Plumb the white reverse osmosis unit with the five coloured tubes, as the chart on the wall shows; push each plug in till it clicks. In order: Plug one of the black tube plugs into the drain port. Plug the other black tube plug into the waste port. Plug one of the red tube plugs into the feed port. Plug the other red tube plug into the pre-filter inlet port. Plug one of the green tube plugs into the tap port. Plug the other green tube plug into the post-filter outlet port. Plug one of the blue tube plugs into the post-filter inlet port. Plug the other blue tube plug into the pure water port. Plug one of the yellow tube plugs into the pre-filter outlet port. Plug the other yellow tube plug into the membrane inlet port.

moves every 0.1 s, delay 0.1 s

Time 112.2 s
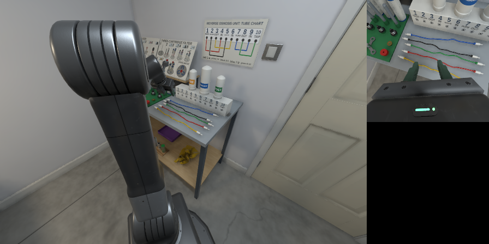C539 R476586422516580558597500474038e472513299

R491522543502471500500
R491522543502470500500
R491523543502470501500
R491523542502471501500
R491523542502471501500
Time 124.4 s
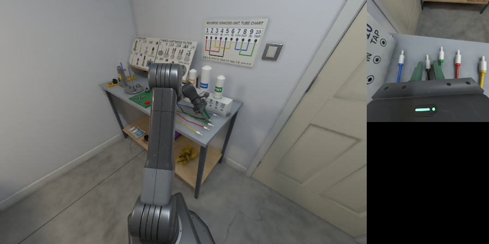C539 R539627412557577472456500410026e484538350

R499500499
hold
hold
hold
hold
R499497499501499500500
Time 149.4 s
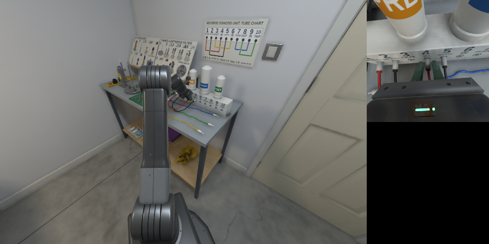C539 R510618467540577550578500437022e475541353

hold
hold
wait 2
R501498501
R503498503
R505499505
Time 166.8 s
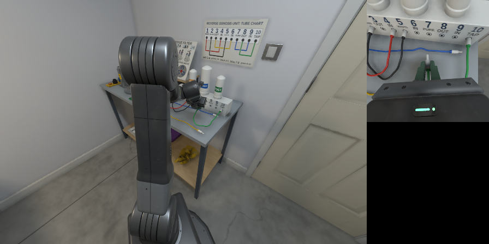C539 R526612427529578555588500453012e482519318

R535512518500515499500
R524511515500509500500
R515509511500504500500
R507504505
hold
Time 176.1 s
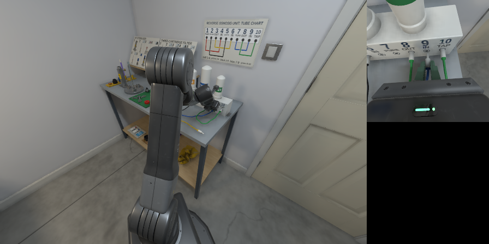C539 R549618428540577550578500437012e491525330

R505500506
R505499506
R505498506
R506499507
R507499509
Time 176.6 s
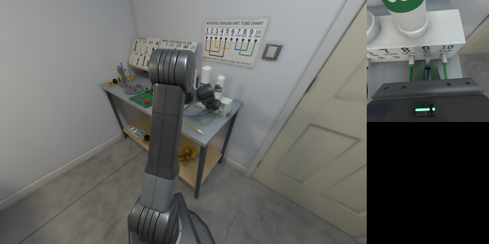C539 R551618431539577551579500439012e492526332

R507498509
R507498509
R506499508
hold
R504499506
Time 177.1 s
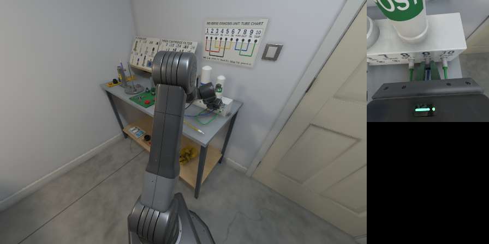C539 R553618433538578549579500439012e493528334

R502499502
R499499499
hold
R499499499
hold
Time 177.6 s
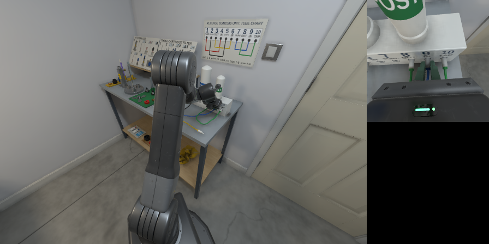C539 R552618433539577551579500439012e493527333

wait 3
R499498499
hold
hold
R498498499500500499513
hold
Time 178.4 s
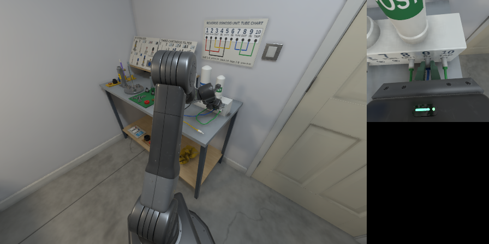C539 R552618433539577551579500439012e493527333

R498498499501499500500
hold
hold
hold
R496494496500499500500
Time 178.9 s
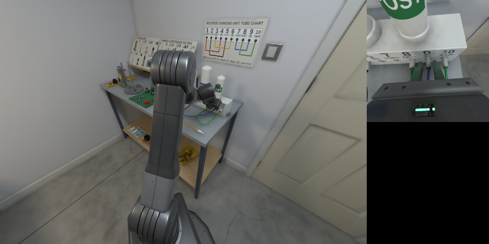C539 R552618433539577551579500439025e493527333

R489484492500497500500
R475477490500491500500
R460477491500482500500
R450481494499475500500
R445487499499472500500
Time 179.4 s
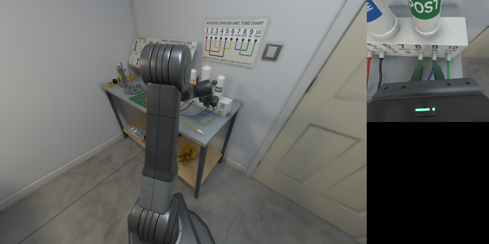C539 R542611430531577556587500451025e488522324

R444494502499470501500
R444499504500468501500
R445501506500467500500
R445502507499467500500
R446503507499468501500
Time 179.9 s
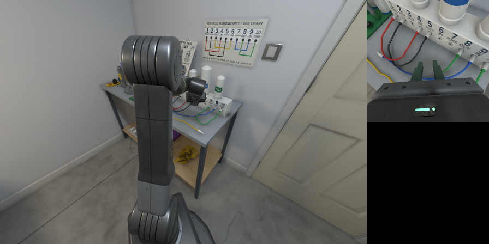C539 R513608431498577564600499504025e484518317

R446505507499468501500
R446506508500467501500
R447506509500467500500
R451507508499469500500
R456507507499472500500
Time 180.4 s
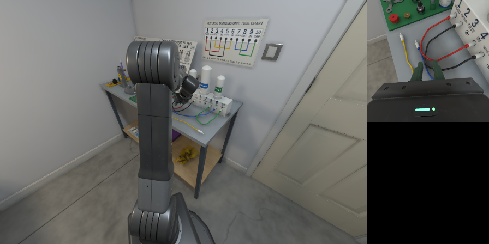C539 R485610435463578551581499559025e482522325

R465505506500478501500
R474503504500484501500
R485502502500490500500
hold
hold
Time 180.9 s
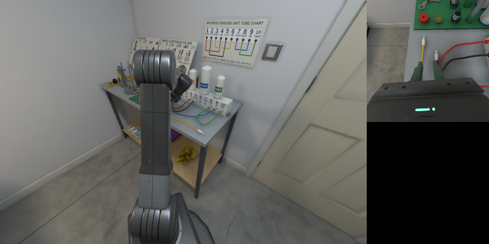C539 R469613438448578534554500584025e480527335

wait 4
R500499499
hold
hold
R495502506500501500493
R490506515500503500500
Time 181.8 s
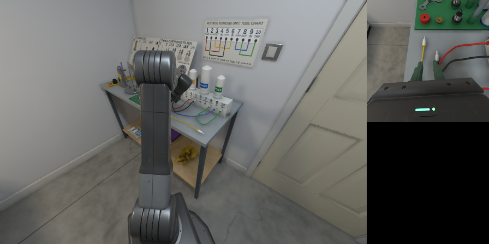C539 R468613439447578534554500584025e480527336

R485512524500505500500
R483516529500506500500
R484521526501505500500
R488522520501504500500
R493519511
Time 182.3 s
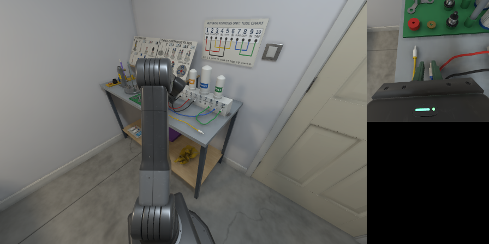C539 R461622452450578538561500579018e477534345

R497515504
R498508500
R498503498
R498500494500499500500
R497499490500497500500
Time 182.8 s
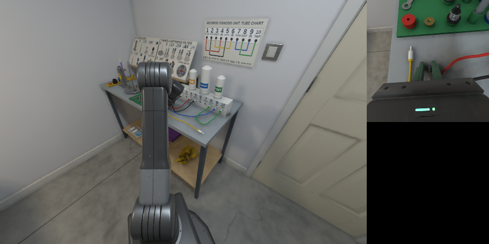C539 R459628454451578539562500579018e476537349

R496498487500495500500
R495499486500495500500
R495499488500496500500
R496500491500497500500
R498500495
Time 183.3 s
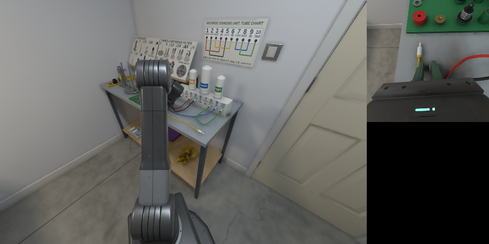C539 R457628448448578535556500583018e476535347

hold
hold
R503499500500499500503
R506499501
R508499499
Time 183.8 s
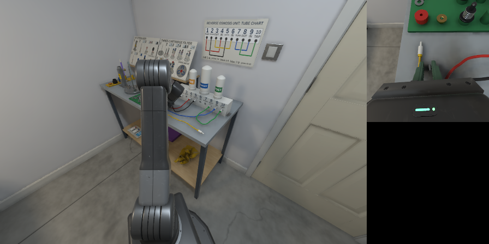C539 R458628448447578534554500584018e476535347

R509499496
R511498493
R511499493
R508499494
R505500496500500500478
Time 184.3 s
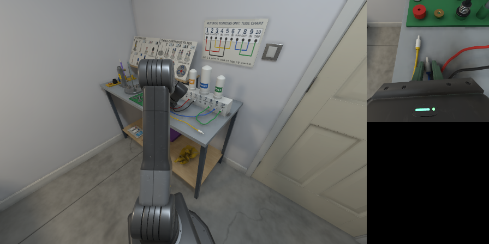C539 R463628445447578534554500584021e478534346

hold
hold
hold
hold
hold
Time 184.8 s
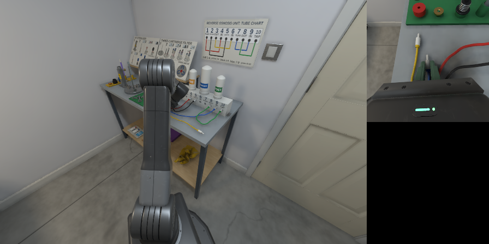C539 R464628445447578534554500584012e479534346

R500497498
R500489497500504500500
R503479496500509500500
R510471493500516500500
R519469490500524500500
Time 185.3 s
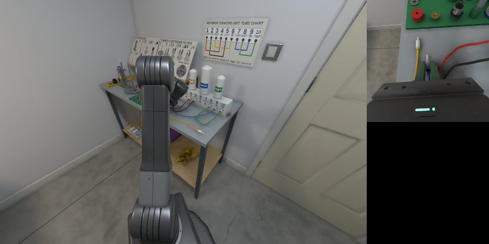C539 R465622444450578538562500579012e479531342

R527474487500528499500
R532481486500530499500
R536488487500531499500
R538492487500531499500
R539495487500531499500
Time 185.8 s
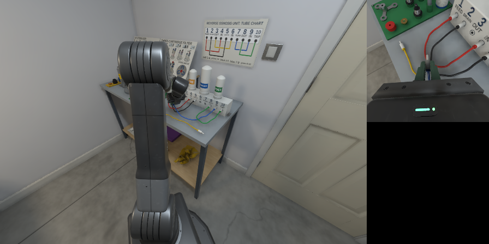C539 R483611437480578559595500531012e477520323

R540497488501531500500
R540498489501531499500
R541499491500531499500
R543501495500530499500
R546503498500529499500
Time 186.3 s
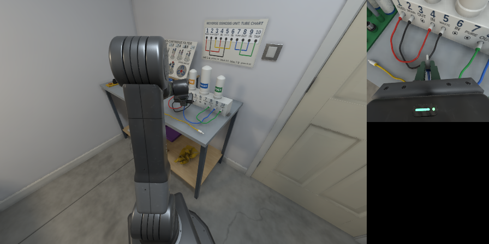C539 R505610433515578561597500476012e478519319

R547506505500528500500
R547509512500525500500
R542512516500520499500
R534512516501514499500
R524510513501508499500
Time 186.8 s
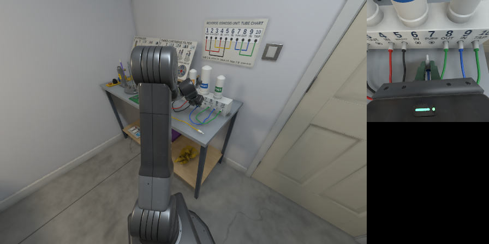C539 R526615438537578550581500441012e482524330

R515508510500504500500
R507504505
hold
hold
hold
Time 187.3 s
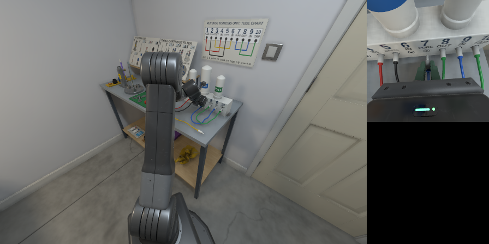C539 R532618442539578548577500437012e484528337

hold
hold
hold
R499498499
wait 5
R502499501
R505499505
R506499506
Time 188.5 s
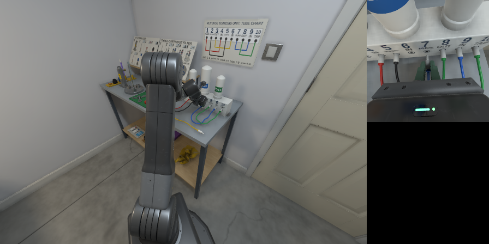C539 R532618443539578548578500437012e484529337

R506499506
R506499506
R506499507
R507498508
R507499508
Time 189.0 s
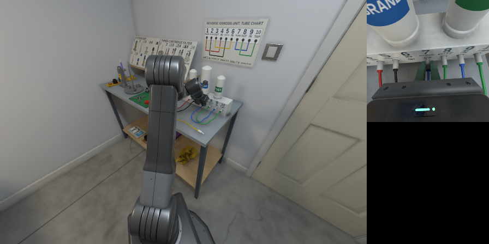C539 R535618447539578548578500437012e486531341

R506499507
R505499506
hold
hold
R500498500
R498498496
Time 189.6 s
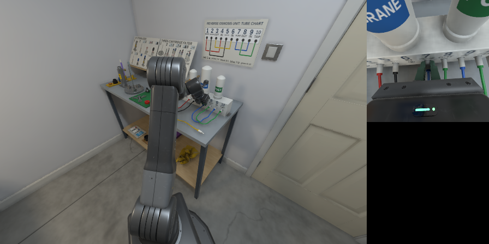C539 R537618448539579548577500437012e487532342

R497498496
R498498496
hold
hold
R498498496500500500514
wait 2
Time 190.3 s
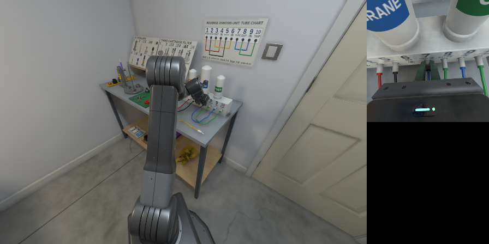C539 R536618447539578549578500437012e486531341

hold
hold
hold
R496494497
R489485493500498500500
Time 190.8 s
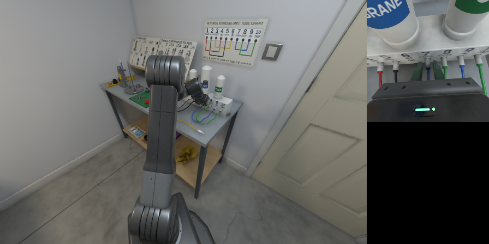C539 R536618447539578549578500437026e486531341

R476477489500491500500
R461477488500483500500
R449481491500476500500
R444488495500473500500
R443494498500471500500
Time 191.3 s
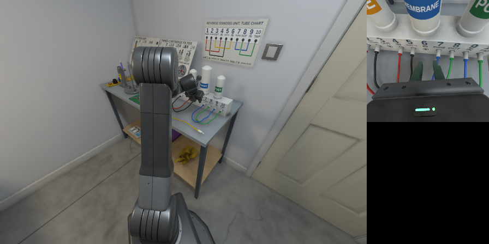C539 R520609443528578557590500456026e481524330

R444498499500469500500
R444500500500469500500
R444502502500469501500
R444504503500468501500
R445505504501468501500
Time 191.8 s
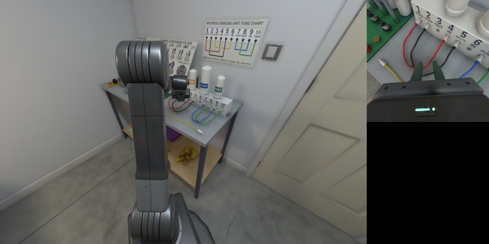C539 R491608443495578563600499509026e477521324

R445505504501468501500
R446506504500468501500
R449506504500470501500
R455507503500473501500
R464505502500478501500
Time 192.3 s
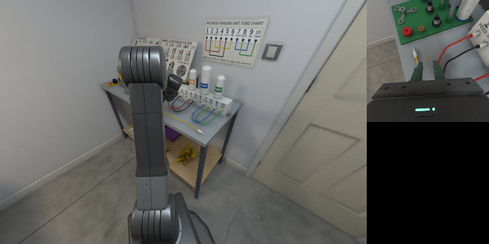C539 R462611445461577551579500562026e474525331

R474503502500484501500
R484502501500491500500
R494501500500496500500
hold
hold
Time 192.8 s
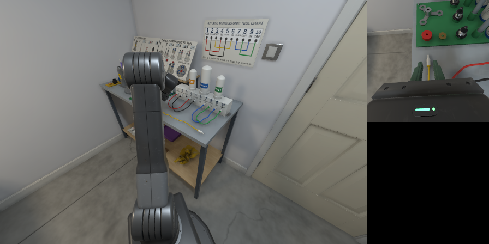C539 R450613446449577539561500579026e472529338

hold
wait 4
R498505501500501500500
R495511503500502500500
R493517505500502500500
R492521505500502500500
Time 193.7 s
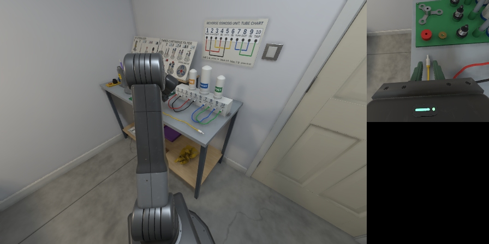C539 R449615447449577540562500579026e472530339

R493522504500502500500
R494519503
R497514501
R499510500
R500505499
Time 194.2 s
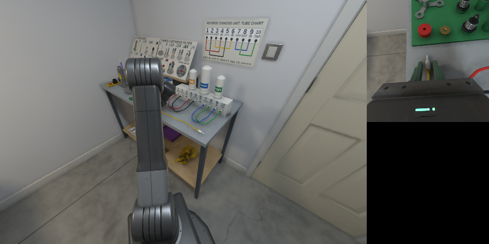C539 R446626449450577541564500577026e470533344

R500503499500501500474
hold
hold
hold
hold
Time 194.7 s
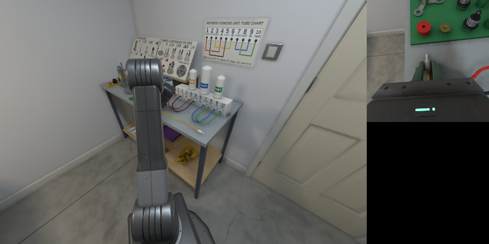C539 R446628449451577541564500577013e470534345

hold
R500497499
R501489500501504500500
R503480501501509500500
R509472504500516500500
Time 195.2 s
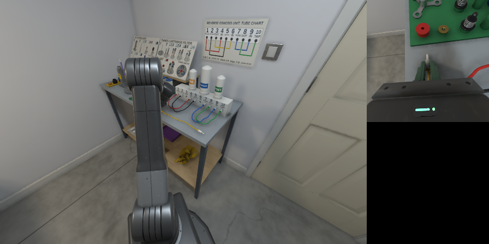C539 R447625449452576543567500574012e470533344

R517468508500521500500
R526472513500524499500
R533480517500525499500
R538488521501524500500
R541493523501524500500
